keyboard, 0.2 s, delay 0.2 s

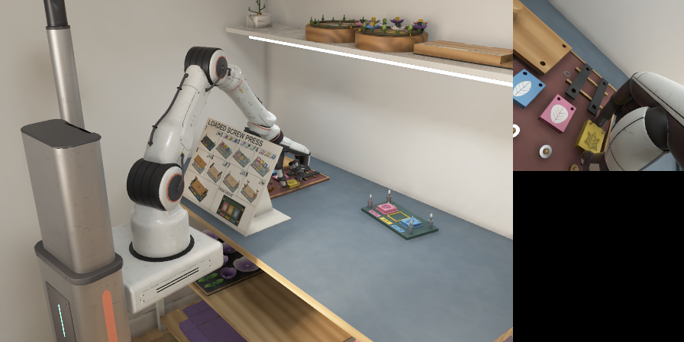R 126 770 1760, 7 99 -8, 81 -1 59, 27, tips 21 33 176, 21 100 178, 9 62 101, -14 57 90, -30 56 81. Base. Camera 799, 0 38 92, 100 1 0

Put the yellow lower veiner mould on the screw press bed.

> d2 r23 s2 x15 middle 0 0 -3 ring 0 1 -2 little -1 1 -3
